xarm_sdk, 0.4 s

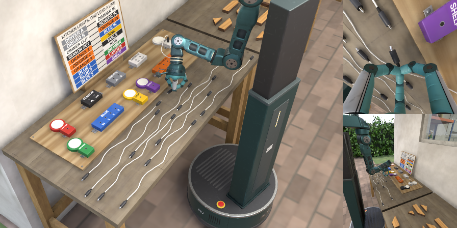R 286 212 39, 0 0 -100, 65 -76 0, 0, tips 0 -4 136, 7 4 137, -7 4 137. Base. Camera -770 1224 1346, 51 -48 -71, -68 -74 1
arm.set_servo_cartesian([285.6, 212.4, 38.9, -179.9, -0.1, 40.4])
arm.set_gripper_position(0)
arm.move_thumb(0.0, -3.8, 136.3)
arm.move_index(7.3, 4.2, 137.1)
arm.move_middle(-7.0, 4.0, 136.6)
base.move(0.0, 0.0, 0.0)

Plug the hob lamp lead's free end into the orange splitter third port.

arm.set_servo_cartesian([287.0, 211.6, 51.8, -181.3, -3.7, 42.2])
arm.set_gripper_position(86)
arm.move_thumb(0.0, 12.1, 121.5)
arm.move_index(-16.1, -9.2, 113.2)
arm.move_middle(16.5, -9.4, 113.3)
